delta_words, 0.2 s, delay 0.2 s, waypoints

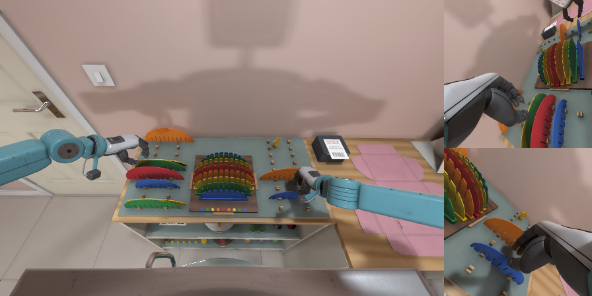R 282 605 289, 0 100 1, 1 -1 100, 18, tips 15 30 124, 21 63 126, 4 64 125. L -284 511 355, 9 99 10, -65 14 -75, 19, tips 15 -29 124, 21 -64 125, 4 -64 126. Base. Head 0 52. Camera 726, 0 79 62, 100 0 0

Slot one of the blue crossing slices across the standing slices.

R right 2 down 5 tipaway 0 close 6t500505500i500494500m500495500 L right 0t500500500i500500500m500500500 B500500500 E499500
